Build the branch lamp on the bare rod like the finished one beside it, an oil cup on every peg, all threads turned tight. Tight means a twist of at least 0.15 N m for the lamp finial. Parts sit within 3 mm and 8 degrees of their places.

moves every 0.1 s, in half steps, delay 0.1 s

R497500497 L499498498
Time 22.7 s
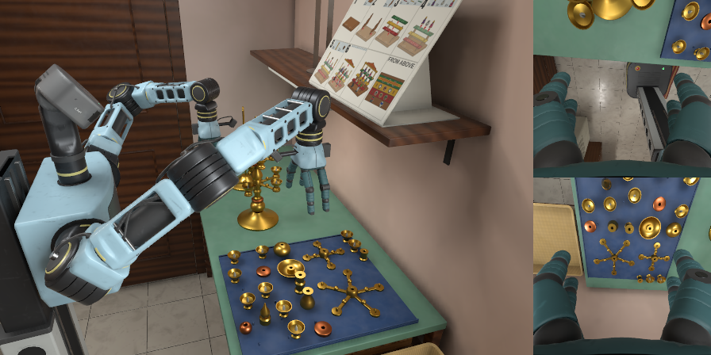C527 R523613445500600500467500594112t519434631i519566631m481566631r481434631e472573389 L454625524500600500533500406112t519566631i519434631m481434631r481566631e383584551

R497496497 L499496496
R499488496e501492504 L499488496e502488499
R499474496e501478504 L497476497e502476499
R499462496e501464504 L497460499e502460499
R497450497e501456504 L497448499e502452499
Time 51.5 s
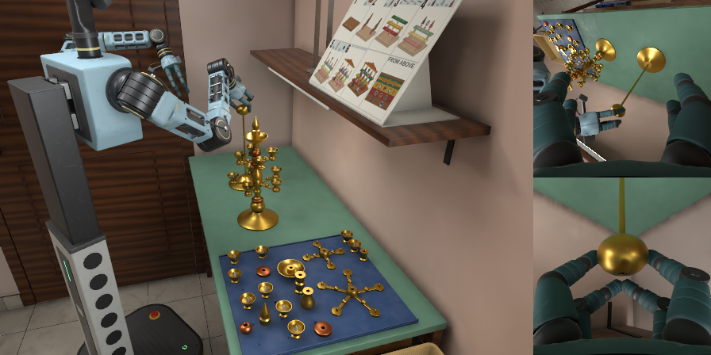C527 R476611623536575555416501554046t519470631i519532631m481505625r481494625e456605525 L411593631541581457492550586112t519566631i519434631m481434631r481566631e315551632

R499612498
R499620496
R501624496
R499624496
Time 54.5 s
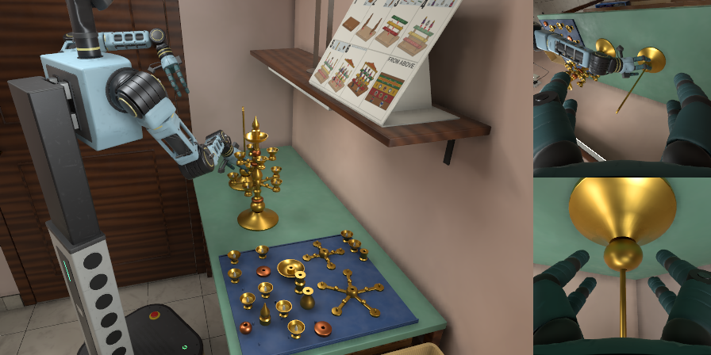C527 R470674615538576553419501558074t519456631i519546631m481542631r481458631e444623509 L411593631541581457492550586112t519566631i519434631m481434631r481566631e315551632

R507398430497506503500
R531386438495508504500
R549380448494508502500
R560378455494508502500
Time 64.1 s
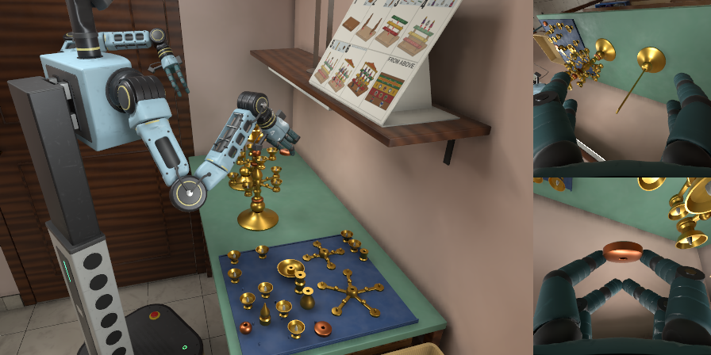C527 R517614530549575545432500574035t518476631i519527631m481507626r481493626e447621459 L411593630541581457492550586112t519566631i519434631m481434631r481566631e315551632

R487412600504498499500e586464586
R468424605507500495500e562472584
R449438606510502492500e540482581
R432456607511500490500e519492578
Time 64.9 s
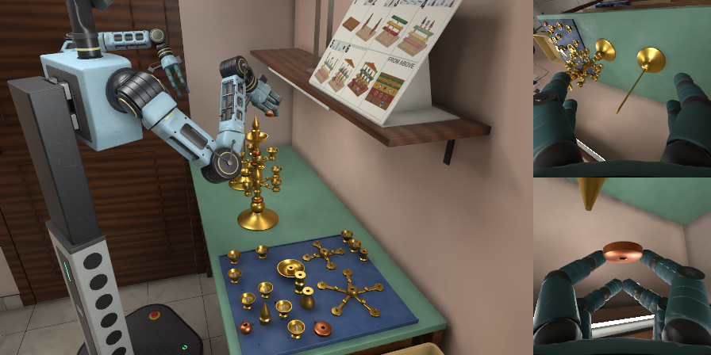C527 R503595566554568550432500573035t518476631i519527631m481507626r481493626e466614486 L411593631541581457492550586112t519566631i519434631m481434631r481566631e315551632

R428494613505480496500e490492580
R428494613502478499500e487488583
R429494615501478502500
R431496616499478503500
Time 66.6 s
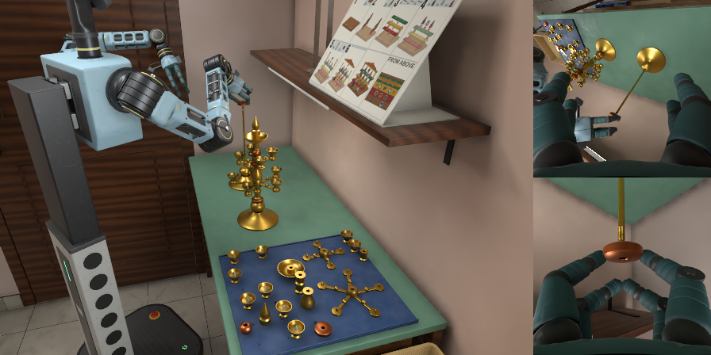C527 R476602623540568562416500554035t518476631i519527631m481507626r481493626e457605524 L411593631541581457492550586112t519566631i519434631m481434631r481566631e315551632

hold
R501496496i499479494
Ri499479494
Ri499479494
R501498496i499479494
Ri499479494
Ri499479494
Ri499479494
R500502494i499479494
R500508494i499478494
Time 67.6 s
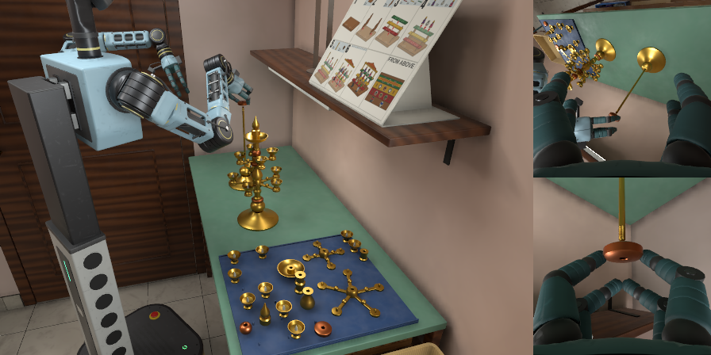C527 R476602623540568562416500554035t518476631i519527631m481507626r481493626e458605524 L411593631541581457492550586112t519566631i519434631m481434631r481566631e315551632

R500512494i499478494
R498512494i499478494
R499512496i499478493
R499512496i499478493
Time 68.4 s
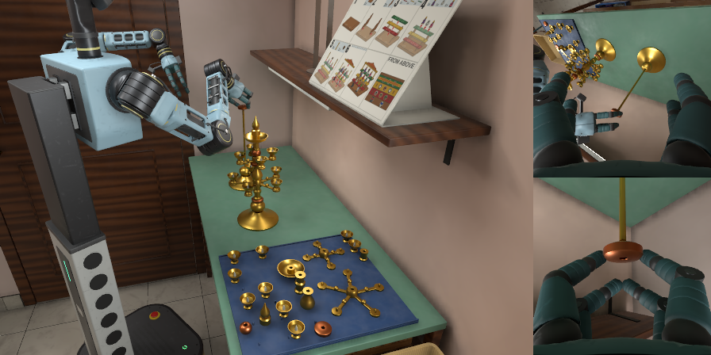C527 R476606623540568562416500554035t518476631i519527632m481507626r481493626e457607522 L411593631541581457492550586112t519566631i519434631m481434631r481566631e315551632

Ri498478493
R499498496i498478493
Ri498478493
Ri498478493
R501508496t500511497i498480493m500500501r500499500
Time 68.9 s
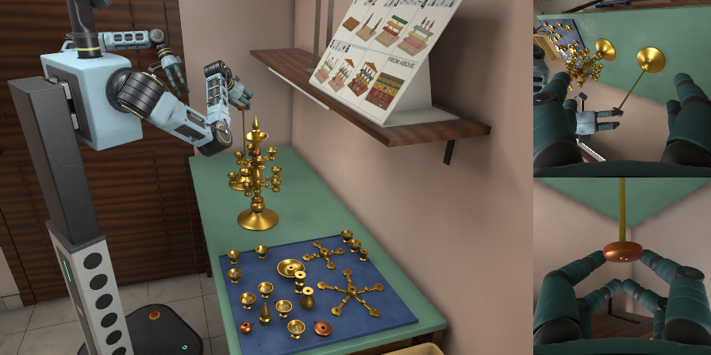C527 R476607623540568562416500554035t518476631i519527632m481507626r481493626e457607522 L411593631541581457492550586112t519566631i519434631m481434631r481566631e315551632

R501526496i498481494m500501501
R501550496t500510498i498482495m500502501r500498501
R499574496i498482495
R499594496i498482495
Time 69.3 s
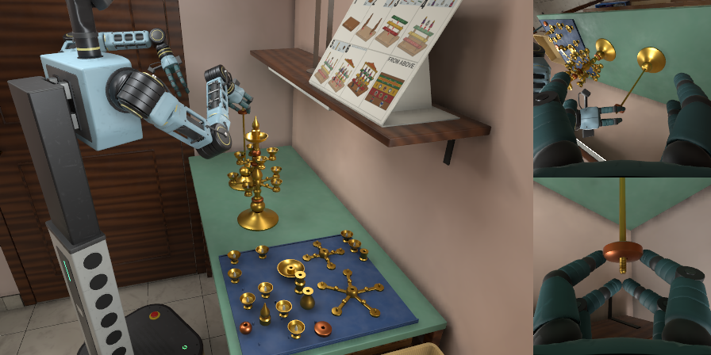C527 R476612623540568562416500554035t518475631i519527631m481508627r481492627e457609521 L411593631541581457492550586112t519566631i519434631m481434631r481566631e315551632

R499610496i498483495m500501500e478538469
R499620496i498483495m500501500r500499500e475536471
R501624496t501510497i498483495
R501626496i498483495
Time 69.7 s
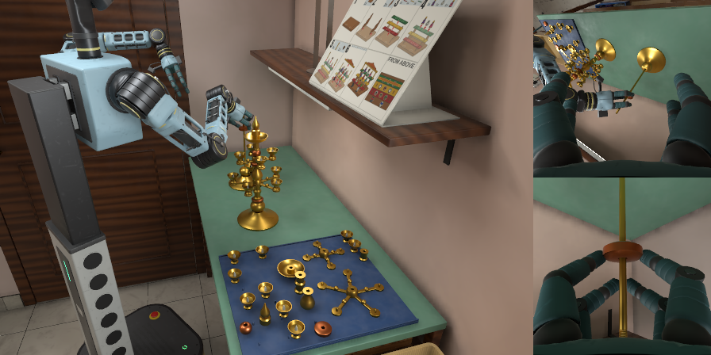C527 R476631623540568562416500554035t518475631i519527631m481509627r481491627e453615516 L411593631541581457492550586112t519566631i519434631m481434631r481566631e315551632

R501626496i498483495
R501624496i498483495r500499500
R499620496i498484495
R499610496t499509498i498484495
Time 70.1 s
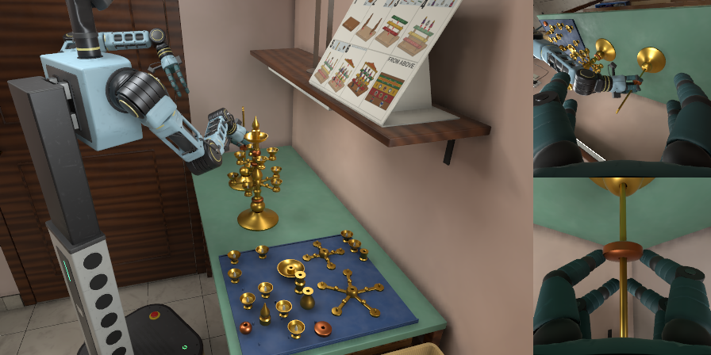C527 R476653623540568561416500554035t519475631i519527631m481510627r481490627e450619512 L411593631541581457492550586112t519566631i519434631m481434631r481566631e315551632

R499592496i498484495m500501500
R498572494i499484495
R499550496i499484496
R499528496i499484495
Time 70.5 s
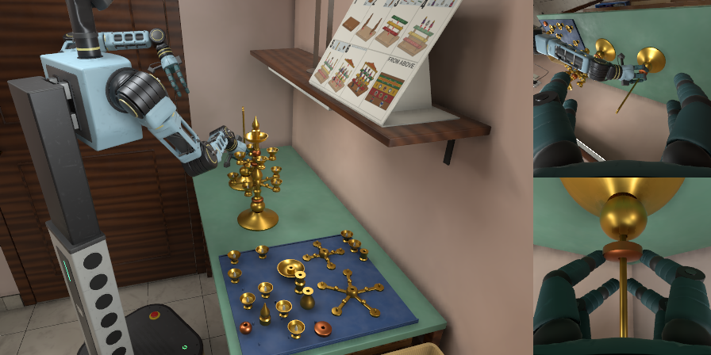C527 R476669623540568562416500554035t518475631i519527631m481510627r481489627e446620513 L411593631541581457492550586112t519566631i519434631m481434631r481566631e315551632

Ri499484495
R501502496i499484495
Ri499484496
Ri499484496
Ri499485496
Rt500504499i499493498
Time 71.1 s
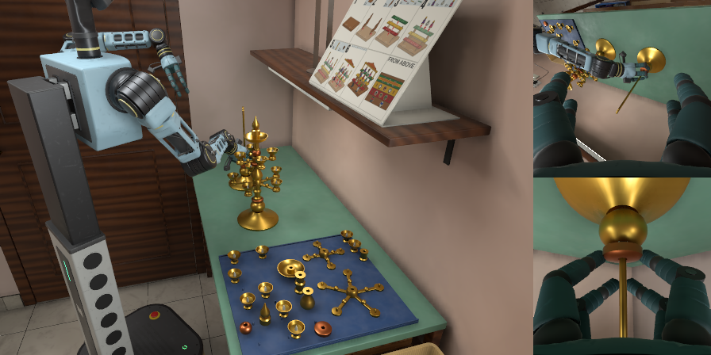C527 R476671622540568562416500554035t518475631i519527631m481511627r481489627e445620513 L411593631541581457492550586112t519566631i519434631m481434631r481566631e315551632

R501498497500502500500t500499500i500501500
R501498497500504500500t500497500i500502500m500503500r500497500
R501498497500506500500t500495500i500504500m500505500r500495500
R499498498500506500500t500488500i500511500m500518503r500482503
R499498496500506500500t500490500i500512500m500520503r500480503
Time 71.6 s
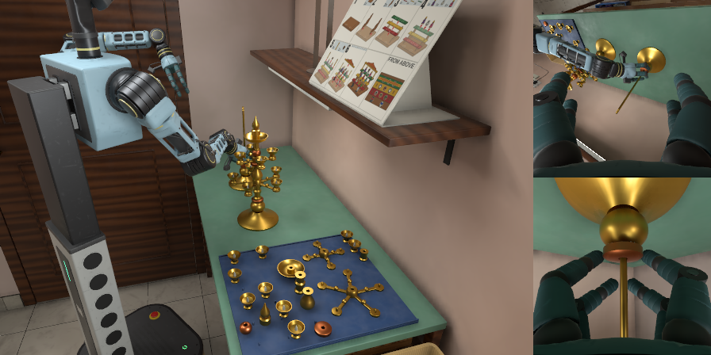C527 R476671622541568561417500556042t518471631i519530631m481514627r481486627e445620514 L411593631541581457492550586112t519566631i519434631m481434631r481566631e315551632

R491494486t500494500i500507500m500519503r500481503
R480486469502504499500t500499500i500501500
R463474445i500498500m500507501r500493501
R451460422
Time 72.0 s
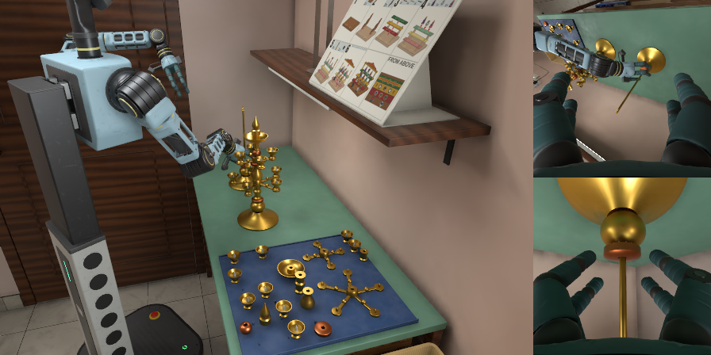C527 R474670620543568560418500558059t518463631i519538631m481533631r481467630e444621512 L411593631541581457492550586112t519566631i519434631m481434631r481566631e315551632

R442460404498508501500
R439472390497516503500
R443496382494528506500r500499500
R448520378492536507500
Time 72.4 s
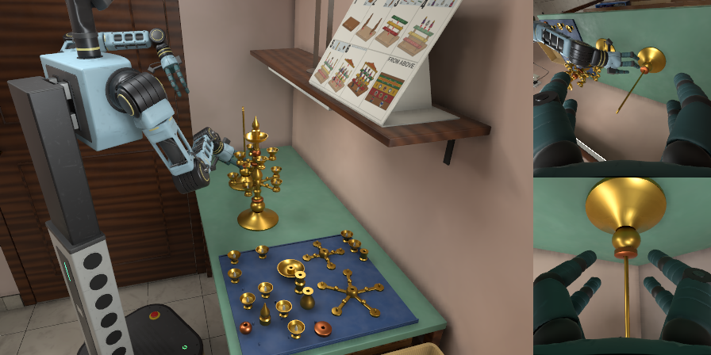C527 R464664604545569557422500562057t518464631i519537631m481535631r481465631e442627498 L411593631541581457492550586112t519566631i519434631m481434631r481566631e315551632

R456534376489540510500
R459542372484542514500
R464540370483542519500
R470538368483540523500
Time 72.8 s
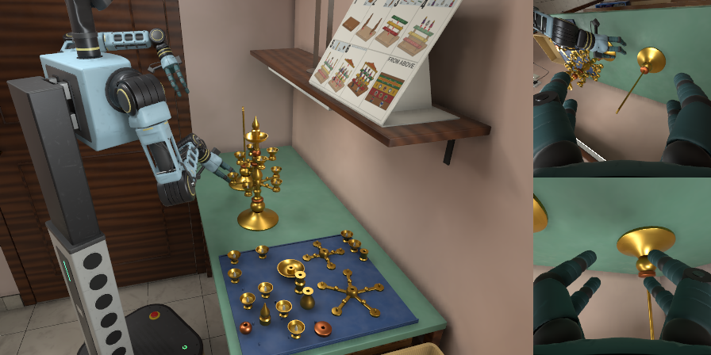C527 R456670583551576541438500578057t518464631i519537631m481535631r481464631e434631485 L411593631541581457492550586112t519566631i519434631m481434631r481566631e315551632

R477534366485540524500
R489532364485540524500
R500528362487542524500
R510526362488544521500
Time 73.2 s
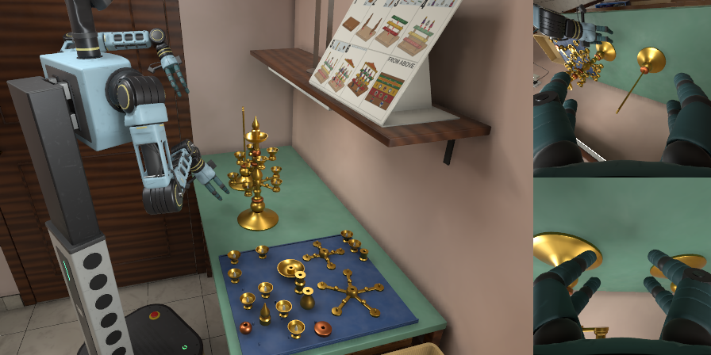C527 R453676560547585523457499590057t518464631i519537631m481535631r481464631e427631472 L411593631541581457492550586112t519566631i519434631m481434631r481566631e315551632

R521522363492544518500
R529520362493546515500
R541516364497546514500
R548512366498546511500
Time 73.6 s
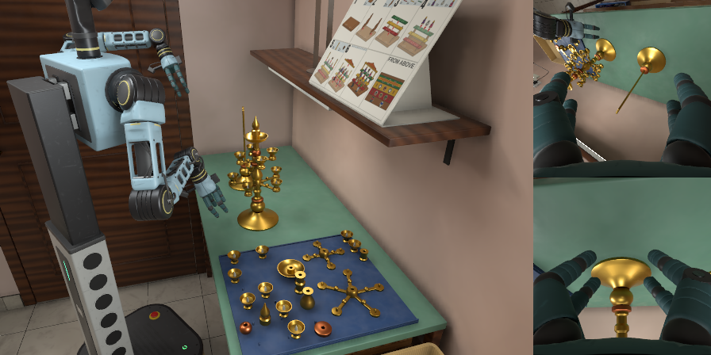C527 R455679540542590510478499598057t518464631i519537631m481535631r481464631e424627458 L411593631541581457492550586112t519566631i519434631m481434631r481566631e315551632

R558508371499546509500
R567502374498546505500
R576498381498544501500e491464450
R585492387499542496500e494470460
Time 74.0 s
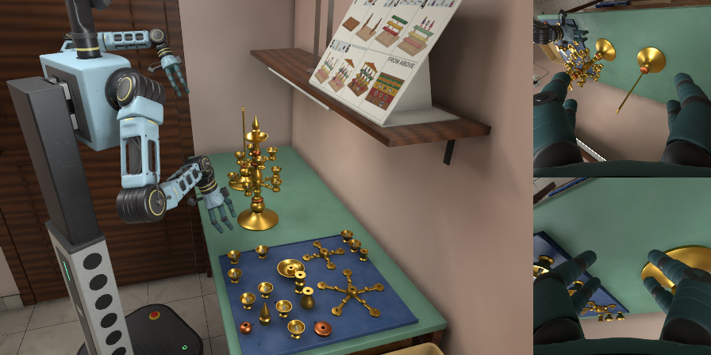C527 R464681518537593499505499600057t518464631i519537631m481535631r481464631e423620445 L411593631541581457492550586112t519566631i519434631m481434631r481566631e315551632

R591486393497540492500
R597480397496538489500
R598476401495538487500
R599474403494536483500
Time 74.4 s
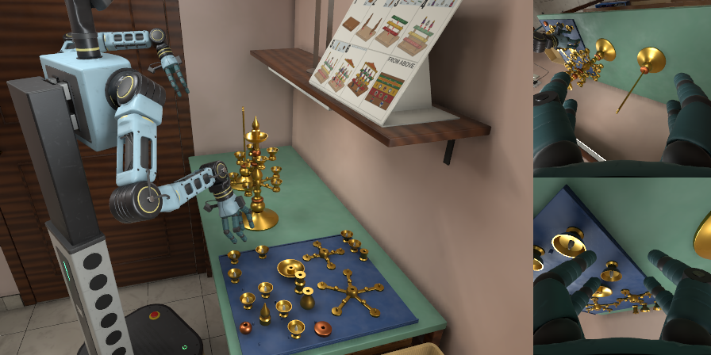C527 R481678497538592488531500595057t518464631i519537631m481535631r481464631e422615439 L411593631541581457492550586112t519566631i519434631m481434631r481566631e315551632

R597470402491534482500
R593468399488532479500
R590468396488530479500
R587470392486528478500
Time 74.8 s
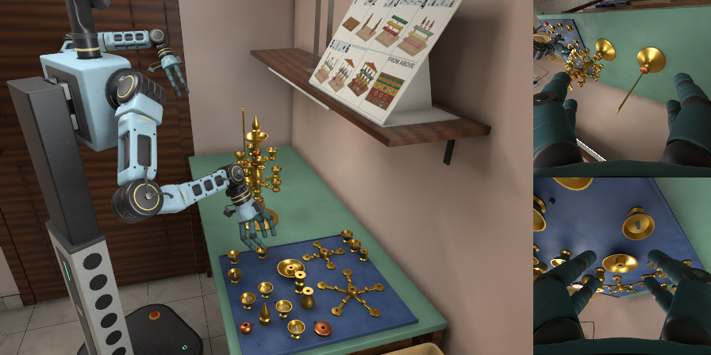C527 R497673480544587476549500587057t518464631i519537631m481535631r481464631e424613437 L411593631541581457492550586112t519566631i519434631m481434631r481566631e315551632

R583474394486528478500
R576482398486526479500
R565492413488520483500
R550502433492514488500
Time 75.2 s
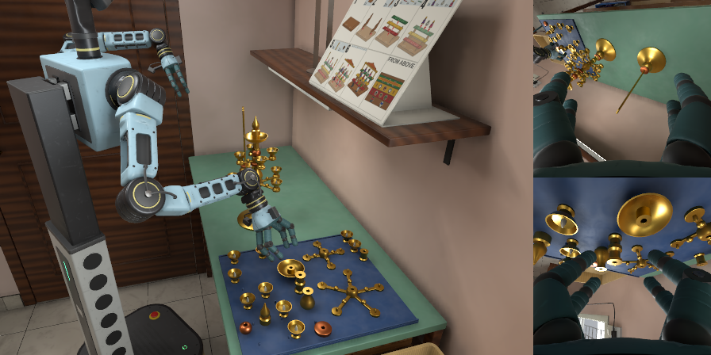C527 R511669463549579462562500579057t518464631i519537631m481535631r481464631e426611436 L411593630541581457492550586112t519566631i519434631m481434631r481566631e315551632

R531506457
R515504478497504497500
R503502490
hold
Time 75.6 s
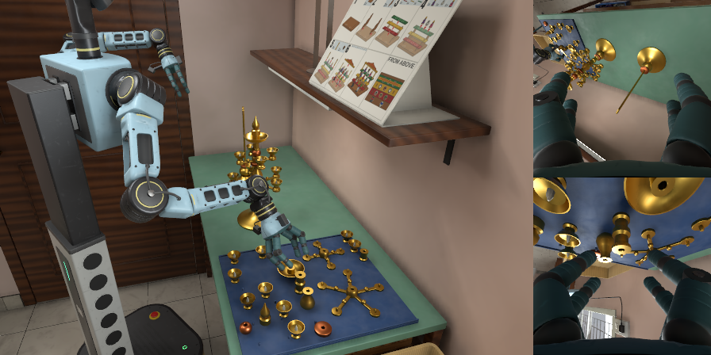C527 R517670455550576457565500576057t518464631i519537631m481535631r481464631e428611436 L411593630541581457492550586112t519566631i519434631m481434631r481566631e315551632

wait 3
R498500501
hold
hold
R497500499
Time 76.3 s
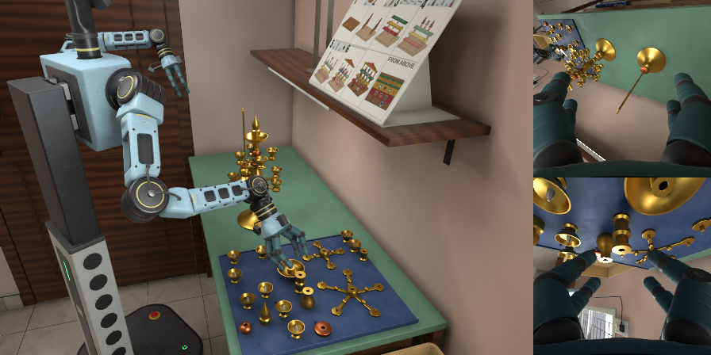C527 R516670456550575457565500576057t518464631i519537631m481535631r481464631e428612436 L411593630541581457492550586112t519566631i519434631m481434631r481566631e315551632

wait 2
R499500498t500501500i500499500m500499500r500501500
R506508494t500505500i500495500m500495500r500505500
R512518487
R520528480t500505500i500495500m500495500r500505500
R524534477t500501500i500499500m500499500r500501500
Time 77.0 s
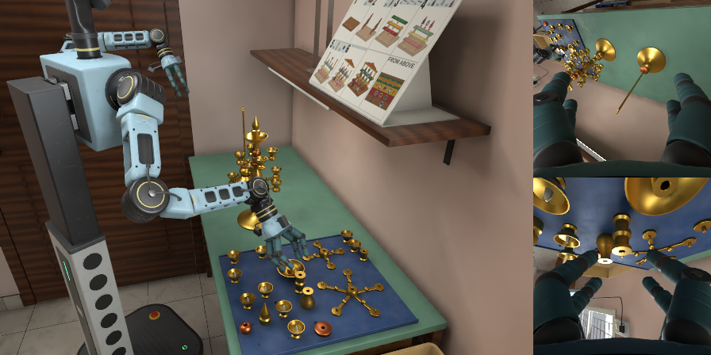C527 R517671455550575457565500576053t518466631i519535631m481534631r481466631e429612436 L411593630541581457492550586112t519566631i519434631m481434631r481566631e315551632

R524536477t500504499i500494499m500494499r500506499
R520534480t500502500i500497500m500498500r500502500
R517528483t500504499i500494499m500495499r500505499
R512520487t500500501i500499500m500499500r500500501
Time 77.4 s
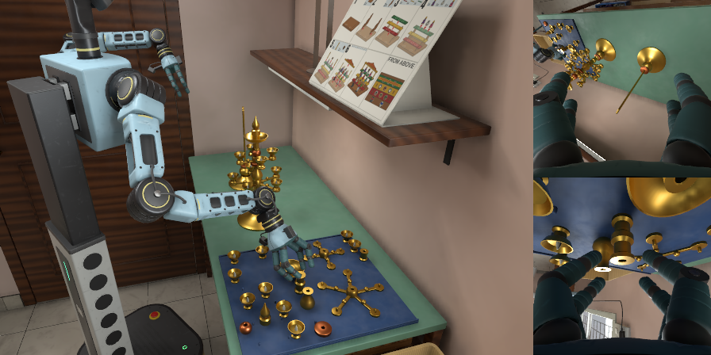C527 R522678451549575457565500576043t518471631i519530631m481528631r481471631e431613438 L411593630541581457492550586112t519566631i519434631m481434631r481566631e315551632

Rm500501500
R501504496
Ri500501500r500499500
hold
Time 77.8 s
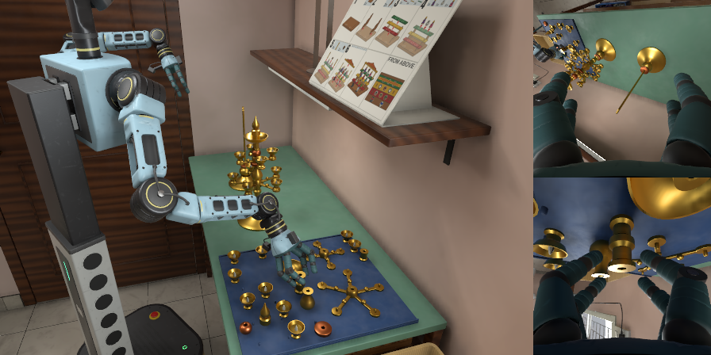C527 R523680449550575457565500576041t518471632i519528631m481528631r481471631e432613439 L411593630541581457492550586112t519566631i519434631m481434631r481566631e315551632

hold
Rt500506500i500496501m500496501r500505500
R500500500500498500500i500496500m500496500
R500500500500496500500t500506499i500495500m500495500r500505500
Rt500506500i500495500m500495500r500505500
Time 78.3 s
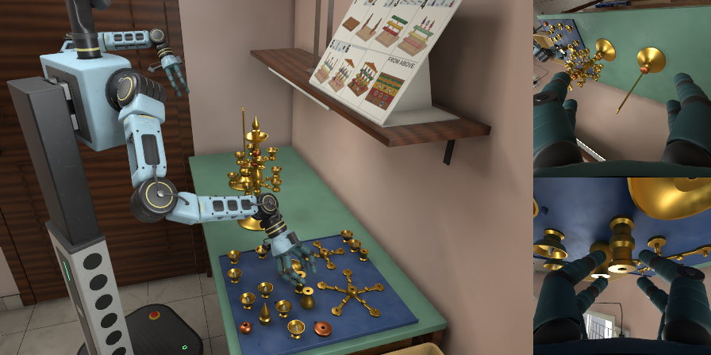C527 R523680449550575457565500576036t518475632i519526631m481527631r481474631e432613439 L411593630541581457492550586112t519566631i519434631m481434631r481566631e315551632

R499500498500496500500t500506500i500495500m500495500r500505500
R499500498499496498500i500495500m500495500r500505500
Rt500500499i500495500m500495500r500505500
R498500501502496499500i500499500m500495500r500505500
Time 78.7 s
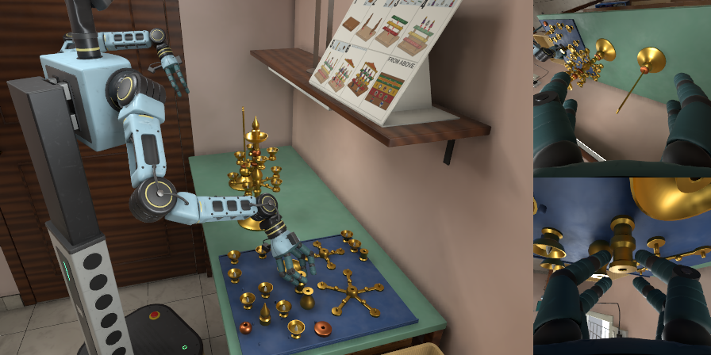C527 R523681449551575458563500578026t518480632i519522631m481521631r481480631e432613438 L411593630541581457492550586112t519566631i519434631m481434631r481566631e315551632

Rm500495500r500505500
Ri500501499m500495500r500505500
Rm500495500r500505500
Rt500499500m500495500r500505500
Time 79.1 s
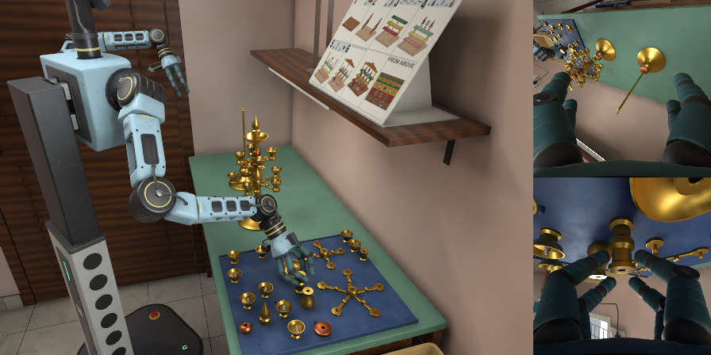C527 R523681450552576460562499578027t518479631i519522631m481515631r481485631e432612438 L411593630541581457492550586112t519566631i519434631m481434631r481566631e315551632

R499498498i500499500m500498500r500502500
Rt500506499i500490498m500492497r500508497
Rt500512496i500481494m500484492r500516492
Rt500516494i500475490m500479488r500522488
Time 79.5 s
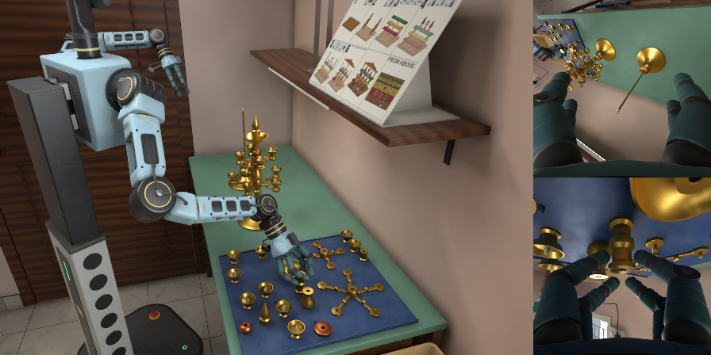C527 R524681450552576460562500578025t518479631i519520631m481510630r481491630e432612438 L411593630541581457492550586112t519566631i519434631m481434631r481566631e315551632

Rm500484491r500517490
Rt500515495i500476490m500484492r500516491
R497496499
hold
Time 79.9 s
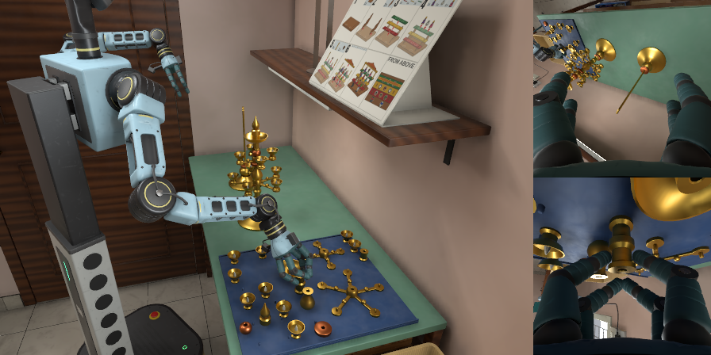C527 R524681449552576460562500578022t518481630i519519631m481506628r481495628e432612438 L411593630541581457492550586112t519566631i519434631m481434631r481566631e315551632

hold
hold
R498476501
R495454504
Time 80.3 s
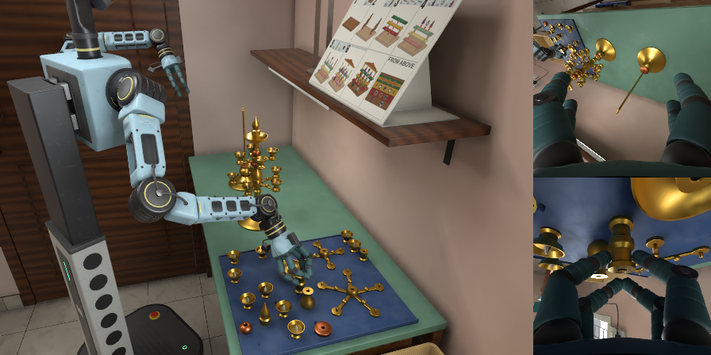C527 R524681449552576460562500578022t518481630i519519631m481505628r481495628e432612438 L411593630541581457492550586112t519566631i519434631m481434631r481566631e315551632

R485436516500496500500
R470432534501494502500e487478477
R449440561501488504500
R432454582505484507500
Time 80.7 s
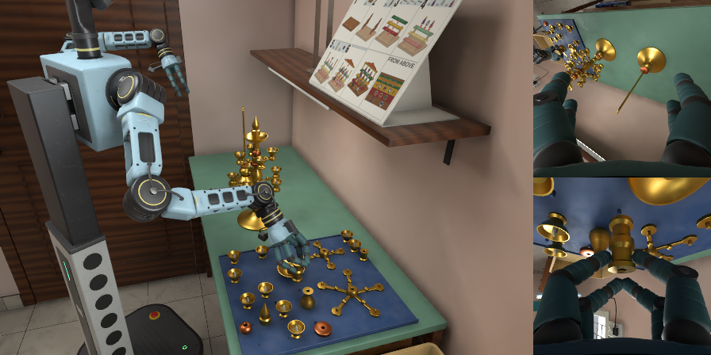C527 R521671453552576461560500580022t518481630i519519631m481505628r481495628e430610435 L411593630541581457492550586112t519566631i519434631m481434631r481566631e315551632

R418472597505480509500
R410486604505478509500
R406496606505476507500
R406504606505476507500
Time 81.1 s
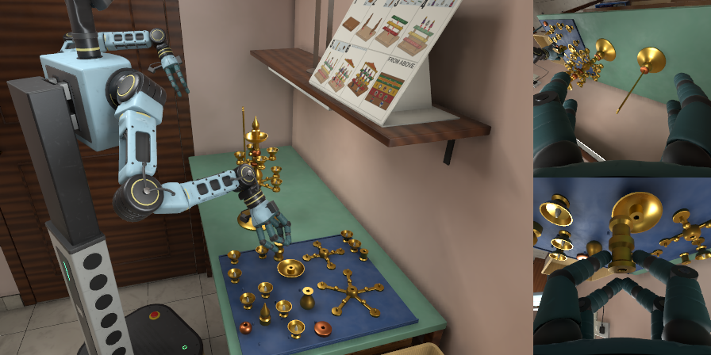C527 R508666470553579469550500586022t518481630i519519631m481505628r481495628e426609433 L411593630541581457492550586112t519566631i519434631m481434631r481566631e315551632

R403508603505474509500e489508506
R402510601503470509500
R397512598503466508500
R396512597503464508500
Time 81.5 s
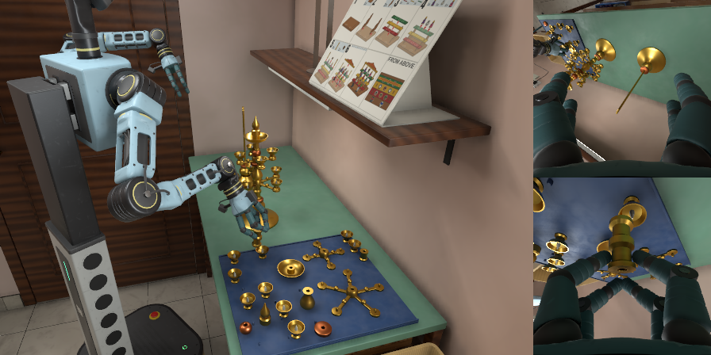C527 R492667487554582479536500593022t518481630i519519631m481505628r481495628e423610434 L411593630541581457492550586112t519566631i519434631m481434631r481566631e315551632

R395512597502462506500
R396512597502458506500
R400510600502454506500
R405510602503452508500
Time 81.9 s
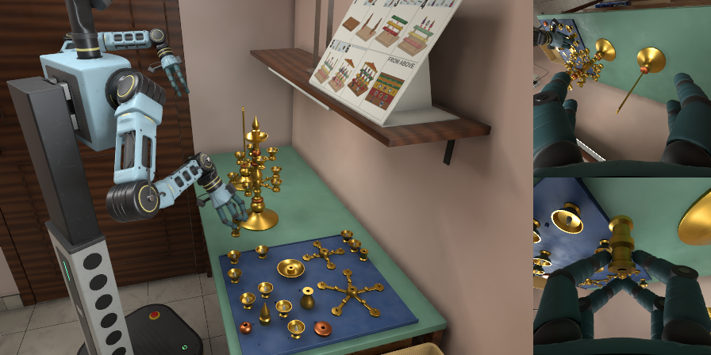C527 R475669504555583491514501599022t518481630i519519631m481505628r481495628e422612436 L411593631541581457492550586112t519566631i519434631m481434631r481566631e315551632

R414506609503452508500
R423504617501452508500
R431498622501452508500
R441494627499452509500
